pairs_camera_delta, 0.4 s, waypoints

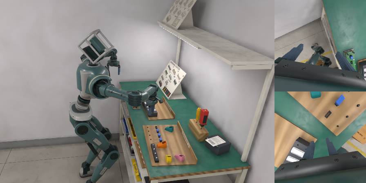R 109 165 1800, -5 90 43, -51 34 -79, 38. L -237 -190 2309, -4 90 42, 91 21 -35, 110. Base. Camera 997, 5 -91 -42

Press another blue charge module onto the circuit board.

R: position x=+33 y=+49 z=-86 rotation rx=+1.1 ry=-25.2 rz=-11.8 | L: position x=+0 y=+0 z=+0 | base forward=+0 left=+0 turn_left=+0.0
